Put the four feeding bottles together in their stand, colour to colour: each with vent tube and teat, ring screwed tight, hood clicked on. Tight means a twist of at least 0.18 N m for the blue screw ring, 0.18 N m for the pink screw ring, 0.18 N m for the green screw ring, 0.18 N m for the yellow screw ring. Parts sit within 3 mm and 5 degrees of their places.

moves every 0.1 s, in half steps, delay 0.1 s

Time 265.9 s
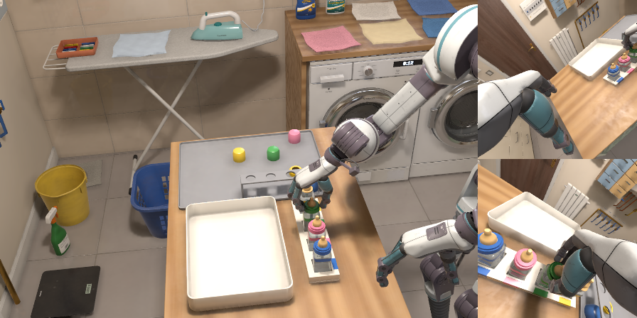C537 R542788563504600500400504503048t520523653i530591654m506591655e607789654 L582731439500600500599500486119t521514652i530370654m506370654e713711408

Rt501497500
Rt501500500i500502500m500502500
R499496502500480500500t500499500i500502500m500502500
R502488501499436504500t500499500
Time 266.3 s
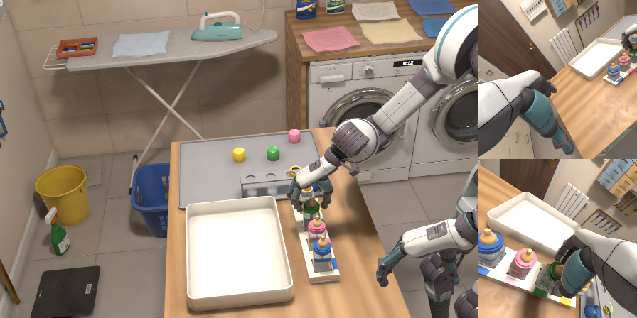C537 R542788563504600501400504498056t521520653i530596654m506596655e607788656 L582731439500600500599500486119t521514652i530370654m506370654e713711408

R502482501498400506500
R502484505497386503500
R502490505496386499500
R501496503497390497500
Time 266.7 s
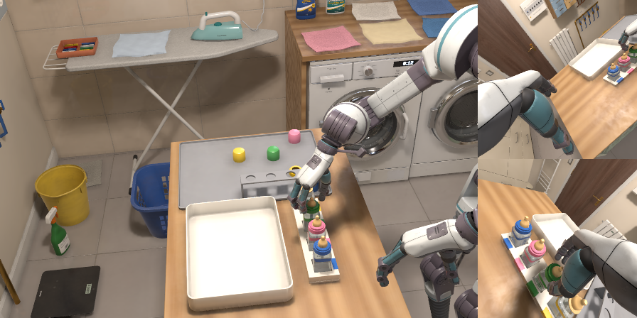C537 R543785564500600503429502429058t521519653i530597654m506598655e602775677 L582730439499600500599501486119t521514652i530370654m506370654e713711408

R499498502497394497500
R499498502497396497500
R499498502497396497500e452460492
R499498502498394495500
